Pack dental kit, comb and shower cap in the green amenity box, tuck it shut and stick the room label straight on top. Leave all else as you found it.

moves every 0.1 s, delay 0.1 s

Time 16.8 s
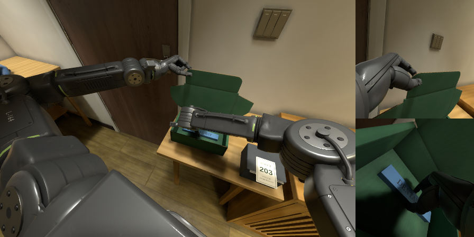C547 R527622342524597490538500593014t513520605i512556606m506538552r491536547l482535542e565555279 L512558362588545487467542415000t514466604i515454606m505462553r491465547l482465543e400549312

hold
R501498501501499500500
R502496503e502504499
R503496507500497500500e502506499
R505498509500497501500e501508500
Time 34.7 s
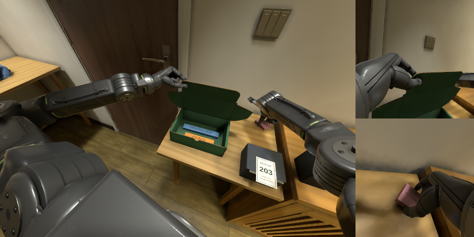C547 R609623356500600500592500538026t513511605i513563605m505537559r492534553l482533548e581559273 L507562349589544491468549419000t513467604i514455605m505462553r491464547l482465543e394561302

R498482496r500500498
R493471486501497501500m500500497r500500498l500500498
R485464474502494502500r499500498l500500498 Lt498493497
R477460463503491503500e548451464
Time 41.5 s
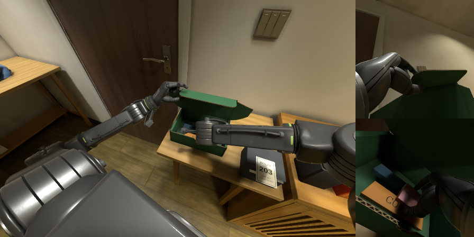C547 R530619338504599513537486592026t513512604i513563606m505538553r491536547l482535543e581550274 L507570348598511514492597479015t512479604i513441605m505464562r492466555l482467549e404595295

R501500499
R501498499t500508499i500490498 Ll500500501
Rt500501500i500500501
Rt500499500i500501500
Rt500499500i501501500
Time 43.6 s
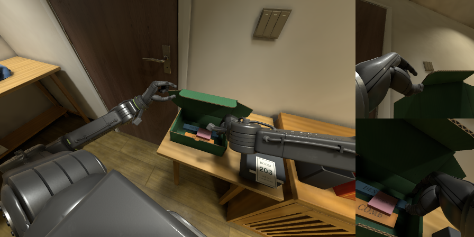C547 R547600330480592533546479586016t513518604i513558605m505536562r491533555l482533550e608546252 L495571352597517517491592461013t513479604i512443605m505464563r492466556l482467550e396589287

R545479482514504518500t500502500i500497499 L484509520478492504500
R544478485514504518500t500509499i501491498m500501498r500500498l500501498 L485509520478492504500
R541479490514504518500t500501500i500499500m499500500r500500499l501500500 L486508518478492504500
R537479498514503519500t500505499i500496499m500500499l501500499 L488508516478492504500
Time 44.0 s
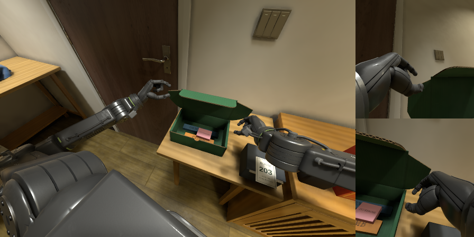C547 R561593326464580548555476580009t513523604i513553604m505537561r491534555l482533549e619551232 L490575360595526519491578438013t513479604i512443605m505464563r492466556l482467550e393585286

R532478506514503519500t500497501i499505501m500500501r500500501l500500501 L491506513477492504500
R527478514514503519500 L493505510477492504500
R522479518513503517500e502515490 L495504508478492504500
R518482518511503515500e500512497 L496504506478493504500
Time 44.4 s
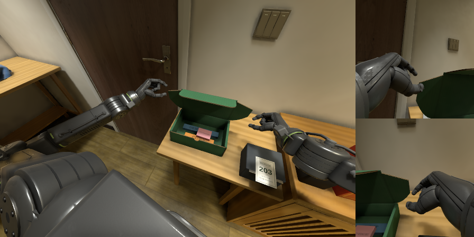C547 R571585328451562561563477574012t513522605i513557605m505537562r491534556l482533550e621557223 L487578364591536519494559419013t513479604i512443605m505464563r492466556l482467550e391581286

R513487513509503511500 L496503506478493505500
R507492507 L497503506478493505500
L497503505479493504500
L497502505482493503500
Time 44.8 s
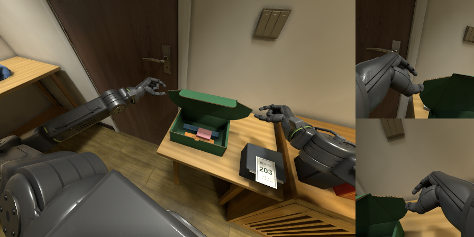C547 R575580333446550567567478571013t513521605i513557605m505537562r491534556l482533550e621559223 L485580367588545516498536407013t513479604i512443605m505464563r492466556l482467550e391577289

L498501503487495503500
hold
hold
hold
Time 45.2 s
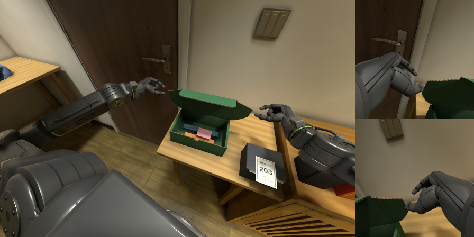C547 R575580333446550568567477570013t513521605i513557605m505537562r491534556l482533550e621559223 L485580368586550514502523403013t513479604i512443605m505464563r492466556l482467550e391575291

L500499499500500500500
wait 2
R501499501 L501499500 B498500500
R503499503 L502499503 B496500500
R504499505 L504499505 B493500500
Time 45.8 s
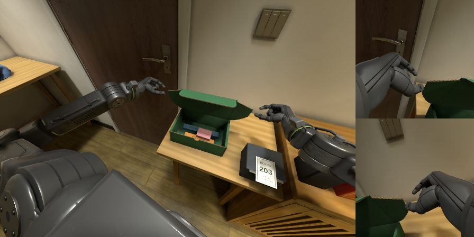C547 R575580333446550568567478570013t513521605i513557605m505537562r491534556l482533550e621559223 L485580368586550513502522403013t513479604i512443605m505464563r492466556l482467550e391575291

R506499508 L505499508 B490500500
R508499511 L507499510 B487500500
R509499512 L508498512 B486500500
R510499513 L509498514 B485500500
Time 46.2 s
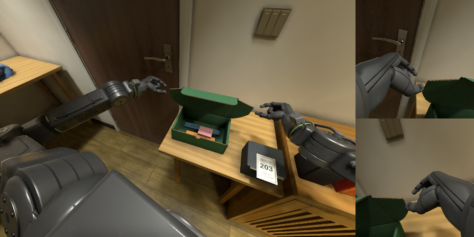C547 R577580337446550568567477571013t513521605i513557605m505537562r491534556l482533550e620559224 L487580371586550513502522403013t513479604i512443605m505464563r492466556l482467550e392573295

R510499514 L510499514e506483520 B485500500
R510499514 L510499514e506483519 B485500500
R509499512 L509499512 B487500500
R508500510 L507499511 B489500500
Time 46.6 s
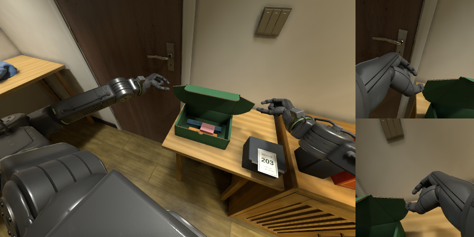C547 R580580342446550568567477571013t513521605i513557605m505537562r491534556l482533550e620558227 L490580376586550513502522403013t513479604i512443605m505464563r492466556l482467550e394568301

R506500508 L506499508 B491500500
R505500506 L504499506 B494500500
hold
hold
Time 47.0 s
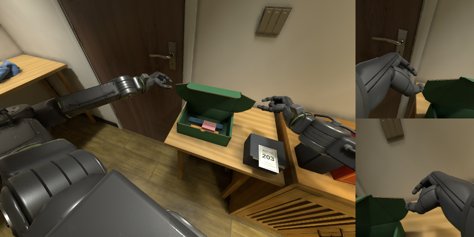C547 R582580345446550568567477570013t513521605i513557605m505537562r491534556l482533550e619558230 L492580380586550513502522403013t513479604i512443605m505464563r492466556l482467550e396565305

hold
hold
hold
hold
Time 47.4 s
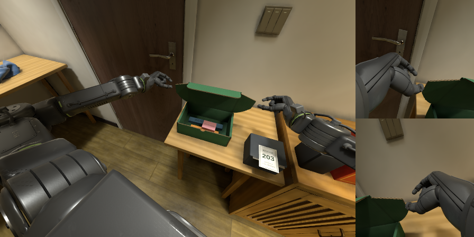C547 R582580345446550568567477570013t513521605i513557605m505537562r491534556l482533550e619558230 L492580380586550514502522403013t513479604i512443605m505464563r492466556l482467550e396565305

Le501508499
Le503521497
L499499499e506531496
Le510540495
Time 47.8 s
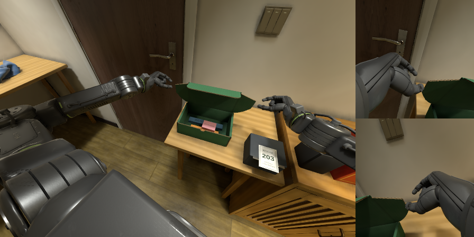C547 R582580345446550568567477570013t513521605i513557605m505537562r491534556l482533550e619558230 L492580380586550514503522403013t513479604i512443605m505464563r492466556l482467550e396570304

L500499498e513542495
Le512532497
hold
hold
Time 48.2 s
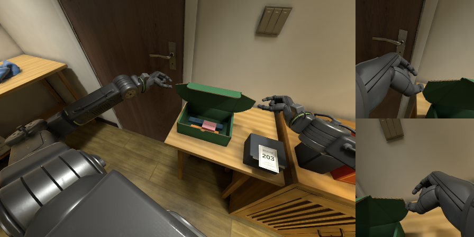C547 R582580345446550568567477570013t513521605i513557605m505537562r491534556l482533550e619558230 L492580380586550514502522403013t513479604i512443605m505464563r492466556l482467550e400581302

hold
hold
R500499499 L500499499
R501499501 L500499500 B498500500
R501499503 L500499502 B496500499
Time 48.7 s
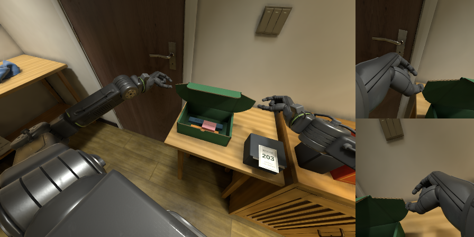C547 R582580345446550568567477570013t513521605i513557605m505537562r491534556l482533550e619558230 L492580380586550514502522403013t513479604i512443605m505464563r492466556l482467550e400582302

R501499505 L500499504 B494499498
R501499508500499500500 L500498506500499500500 B493499497
R502500511 L501499508 B491499497
R502500513 L501499510 B489499496
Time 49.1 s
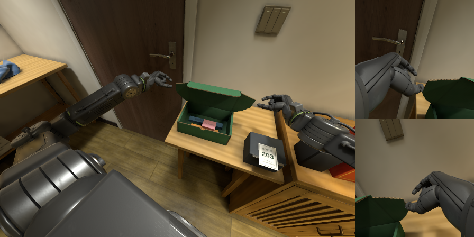C547 R583580347445550567567478571013t513521605i513557605m505537562r491534556l482533550e618558232 L492580382586550514503522403013t513479604i512443605m505464563r492466556l482467550e400581304

R502499515 L500499512500499500500 B487498496
R502498516501499500500 L500498513 B486498495
R503498518 L501499514 B485498495
R503499520500499500500 L501499516500498500500 B485498494
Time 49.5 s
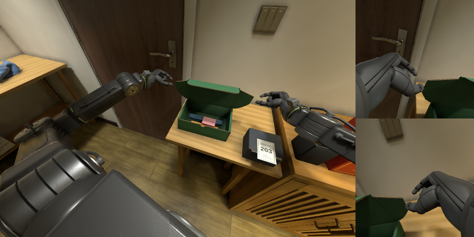C547 R583580353445550567566478572013t513521605i513557605m505537562r491534556l482533550e616557236 L492580386585550514504522403013t513479604i512443605m505464563r492466556l482467550e402579306

R502499522500499500500 L501499517 B484498494
R503499522500499500500 L501499517501498500500 B483498494
R502499521 L500499517 B483498495
R502498521500499500500 L500499516501498500500 B484498495
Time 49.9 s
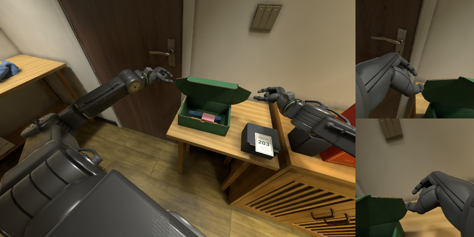C547 R584580360443550566565478573013t513521605i513557605m505537562r491534556l482533550e613556242 L493580392585550516505522403013t513479604i512443605m505464563r492466556l482467550e405579309

R502499521500499500500 L501499517 B484498495
R503500521500499500500 L501499517 B484498494
R503499519 L500498515500499500500 B485498495
R502498517 L500498513500499500500 B487498495
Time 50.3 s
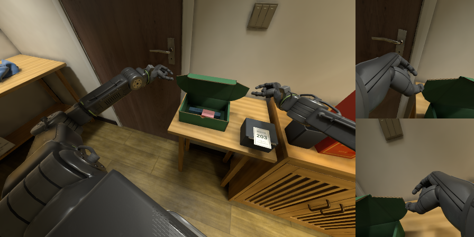C547 R585580367442550565564478574013t513521605i513557605m505537562r491534556l482533550e609554249 L493580398585550517506522403013t513479604i512443605m505464563r492466556l482467550e408580313

R502498516501499500500 L500499512500498500500 B488498496
R502500514 L501499511 B489499496
R502499512 L500499510 B491499497
R500499509 L500499507 B493499497
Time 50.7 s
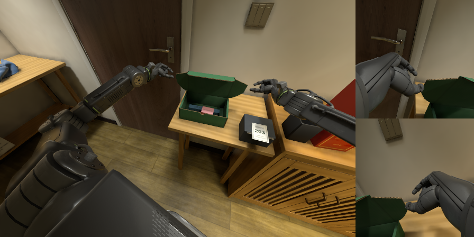C547 R585580373442549564563478574013t513521605i513557605m505537562r491534556l482533550e605552254 L493580403585550518508522403013t513479604i512443605m505464563r492466556l482467550e411581315

R500499507 L500499506 B494499498
R501500504500500500500 L501499503
hold
hold
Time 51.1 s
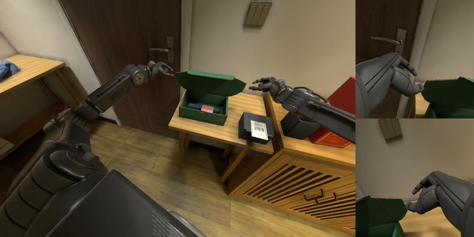C547 R586580376442549564563477574013t513521605i513557605m505537562r491534556l482533550e603551257 L493580405585550519508522403013t513479604i512443605m505464563r492466556l482467550e412581317

hold
hold
hold
R496500499t500503500i500499500 L503499497
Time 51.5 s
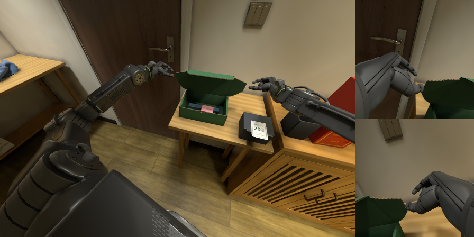C547 R585580376442549564563477574013t513521605i513557605m505537562r491534556l482533550e603551257 L493580405585550519508522403013t513479604i512443605m505464563r492466556l482467550e412581316

R492501500t500510498i501492499m500500499r500500499l501500499 L507500496t500492498i501509498m500500499r500500499l500500499
R485502502t500502500i500499500m500500501r501500500l501500500 L514502493t500499500i500502500m499500500r500499500l501500500
R481503502t501507498i501495499m500499500r500500499 L518503491501500500500t501494499i501505499m500500499r500500499
R479503503501500499500t500497501i500502501m500500501r500500501 L520503491t502484495i503515494m500500498r500500498l500500498
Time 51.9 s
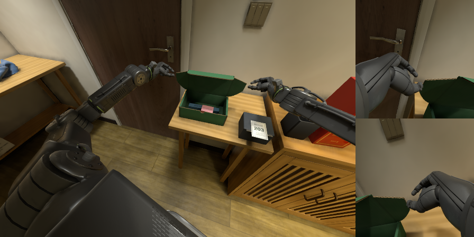C547 R583581377442550564563478574006t513526604i513554605m505537562r492534555l482533550e602553258 L496581404585550519508522403007t513475603i513447605m505464562r492466555l482467550e414583317

R480503502 L518502492t500501501i500500501m500500501r500500501l500501500
R486501501 L512501494t500494498i500507498m500500499r500500499l500500499
L507500496t499510503i498490503m500500501r500500501l500500501
Lt499507502i499493502m500500501
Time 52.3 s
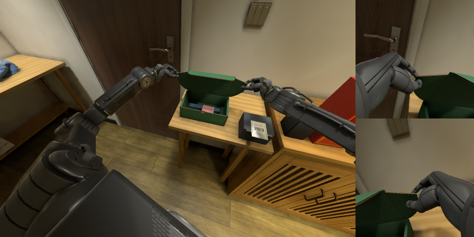C547 R577582378442550565563476574008t513524605i513555606m505537563r492534556l482533550e601556259 L501582402585550519508523403000t513469602i514454603m505464561r492466555l482467549e417587317

Rt500504500i500496500r500500499 Lt500504502i499493502
Rt500506500i500494500 Lt500496500i500499500
Rt500506500i500494500 L500499498t500494500
Rt500506500i501493500 Lt500495500
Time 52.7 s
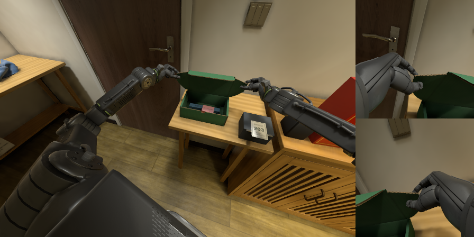C547 R576582378442550565563476574003t513528605i513551606m505537563r492534555l482533550e601556259 L501582402585550519508523403005t513472604i513447605m505464563r492466555l482467550e417587317

Rt500506500i501494500 Lt500496500i500499500
Rt500506500i501493499 Lt500496500
Rt500507497i501491497m500500499 Lt500496500
Rt502520491i504479490m500500497r500501498l500500498 Lt500496500
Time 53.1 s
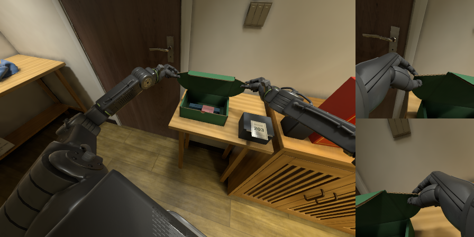C547 R576582378442550565563476574000t513533606i514546606m505537563r492533555l482533550e601556259 L501582402585550519508523403000t513468604i513446605m505464563r492466555l482467550e417587317

Rt504531482i506470482r500500497 Lt500498500
Rt505534479i507469479m500500497l500500498 Lt501488495i501513496m500500498r500500499l500500499
Rt506533480i507468479m500500497r500500498l501500498 Lt500498500i500501500m500500499r500500501l501500500
Rr500500498 Lt500501501i500499501m500500501
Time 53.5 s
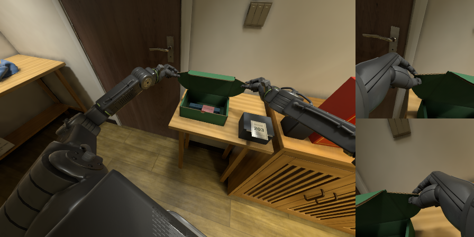C547 R576582378442550565563476574000t512535604i514544605m505537559r492534553l482533548e601556259 L501582402585550519508523403000t513462603i513450604m505464562r492466555l482467549e417587317

Rm500500497r500500498l500500498 Lt502489496i502510497m500500499r500500499
Rr500500498l500500498 Lt503476487i504523489m500500497r500500497l500500498
R500499498500501500500 L500499498500499500500t505469480i506530483
R499500498500503501500m500500498r500500498l500500498 L500499498500497500500t505471481m500500497r500500497l500500498
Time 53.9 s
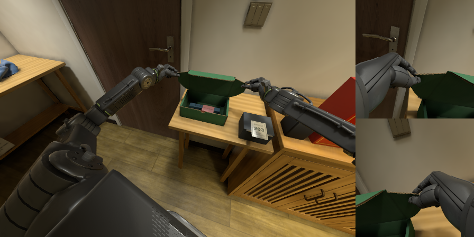C547 R576582378442550565563476574000t512535604i514544605m505537556r492533550l482533545e601556259 L501582402585550519508523403000t512460603i514451604m505464560r492466554l482467549e417587317

R499501497500505501500 L500500496500495499500t505472482m500500497l501500498
R498501495501510502500 L500501495500490498500r500500498
R497502493502515503500t507532481m500501498r500501499l500501499 L500502492500485496500t506473483m500500497r500500498l500500498
R496503491503519504500 L500502491500481495500
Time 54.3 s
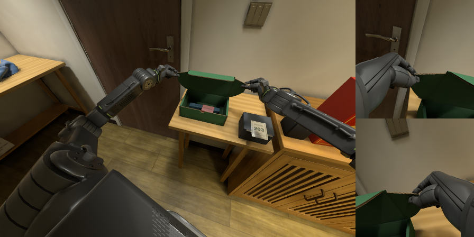C547 R576582377446549569568477570000t512535604i514544605m505537554r492533549l482533544e601562258 L501582401584549525515523404000t511459603i514451604m505463557r492466551l483467546e420592315

R495503491503522505500 L500503489500478494500m500500498r500500498l500500498
R494503489504523506500e490529501 L501504488500477494500
R492504488504523506500r499501499l500501499 L501504486500477494500t507473483m500499498r500499498l500499499
R490504487505523506500 L502505483500477494500e538534483
